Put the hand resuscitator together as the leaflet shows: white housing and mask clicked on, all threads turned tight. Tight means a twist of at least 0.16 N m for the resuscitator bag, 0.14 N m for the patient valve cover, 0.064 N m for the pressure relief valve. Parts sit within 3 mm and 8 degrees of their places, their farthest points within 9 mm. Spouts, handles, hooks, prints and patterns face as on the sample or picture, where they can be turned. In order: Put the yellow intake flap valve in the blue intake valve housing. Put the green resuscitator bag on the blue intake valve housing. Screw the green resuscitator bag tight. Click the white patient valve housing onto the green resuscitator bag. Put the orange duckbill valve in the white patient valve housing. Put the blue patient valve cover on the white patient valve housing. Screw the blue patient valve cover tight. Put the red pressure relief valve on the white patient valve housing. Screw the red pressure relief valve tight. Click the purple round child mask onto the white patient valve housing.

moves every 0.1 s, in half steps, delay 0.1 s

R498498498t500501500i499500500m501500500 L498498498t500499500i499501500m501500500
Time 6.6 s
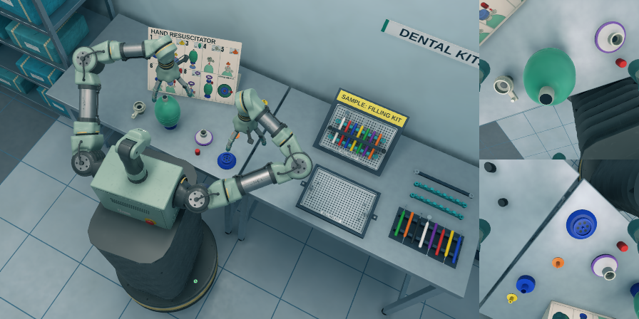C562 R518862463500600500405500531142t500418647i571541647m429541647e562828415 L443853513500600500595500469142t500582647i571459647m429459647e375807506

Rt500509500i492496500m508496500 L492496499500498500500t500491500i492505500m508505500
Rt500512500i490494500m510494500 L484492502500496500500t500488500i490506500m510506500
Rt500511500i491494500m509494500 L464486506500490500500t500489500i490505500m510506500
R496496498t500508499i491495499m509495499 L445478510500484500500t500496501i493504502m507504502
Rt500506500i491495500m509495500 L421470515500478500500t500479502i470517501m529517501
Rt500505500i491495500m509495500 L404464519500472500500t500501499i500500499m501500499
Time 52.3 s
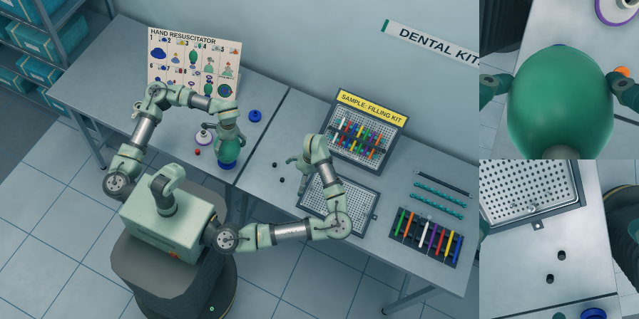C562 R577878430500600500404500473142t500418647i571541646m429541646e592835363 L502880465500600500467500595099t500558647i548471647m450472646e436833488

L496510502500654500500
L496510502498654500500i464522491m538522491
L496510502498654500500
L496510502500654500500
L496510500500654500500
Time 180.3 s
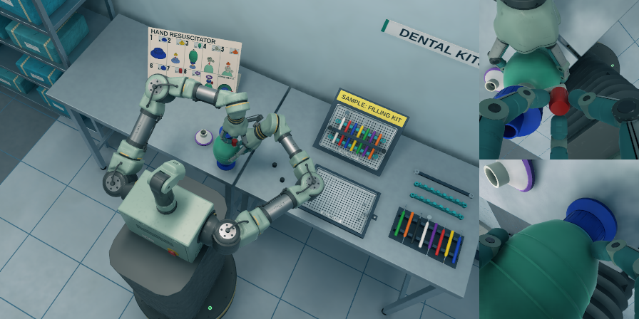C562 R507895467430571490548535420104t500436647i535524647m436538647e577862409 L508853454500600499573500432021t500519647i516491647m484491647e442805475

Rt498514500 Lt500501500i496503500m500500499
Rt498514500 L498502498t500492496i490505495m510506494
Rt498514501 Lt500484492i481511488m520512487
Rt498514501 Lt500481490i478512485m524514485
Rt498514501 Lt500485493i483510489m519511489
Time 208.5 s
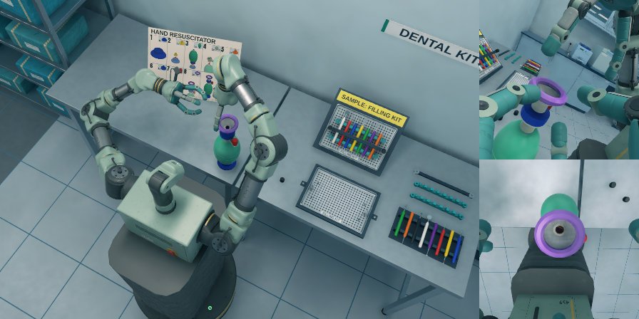C562 R501819464501600501555501417142t500419647i571541646m429541646e532783405 L475831479589499454476415454044t500529646i526485646m474485647e367869490

hold
hold
hold
hold
R502500496
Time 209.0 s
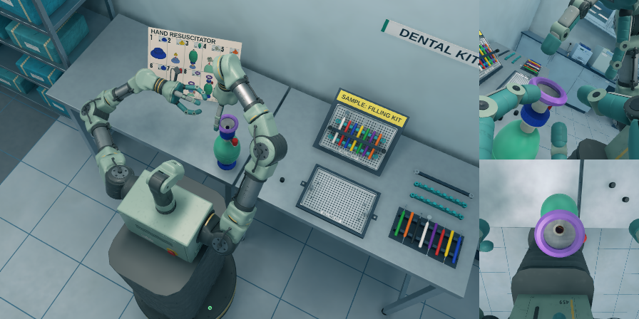C562 R501819464501600501555501417142t500418646i571541646m429541646e532783404 L475831479589499454476415454044t500529646i526485646m474485647e367869490

hold
hold
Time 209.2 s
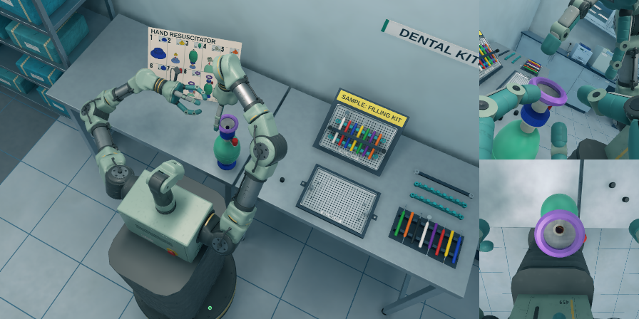C562 R501819464501600501555501417142t500418646i571541646m429541646e532783404 L475831479589499454476415454044t500529646i526485646m474485647e367869490

R502500498
hold
hold
hold
hold
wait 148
done
